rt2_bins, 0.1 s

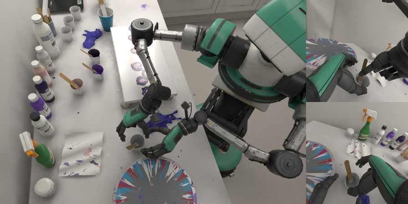R 545 -281 118, 21 29 -93, 58 -80 -12, 76, tips 15 1 124, 23 92 125, 6 92 125, -10 41 65, -21 39 60. L 527 -234 110, 36 -80 -48, -93 -33 -15, 83, tips 15 2 124, 21 -96 125, 5 -96 125, -7 -97 122, -24 -98 106. Camera 803 -99 901, -47 -23 -85, -54 84 7

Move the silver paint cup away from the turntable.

0 126 129 121 121 129 123 52 128 128 128 128 128 128 128 128 128 128 128 128 128 128 128 126 132 128 128 128 128 34 128 128 128 128 128 128 128 128 128 128 128 128 129 128 128
